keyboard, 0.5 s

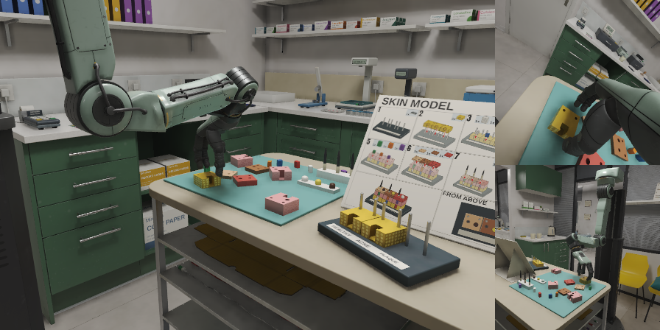R -102 287 1015, 0 100 0, -54 0 84, 73, tips 19 10 149, 31 102 150, 8 102 150, -13 48 80. Base. Camera 347, 0 27 96, 100 -1 0

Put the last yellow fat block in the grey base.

> a1 f20 x14 thumb 0 7 0 index 0 -9 0 middle 0 -9 0
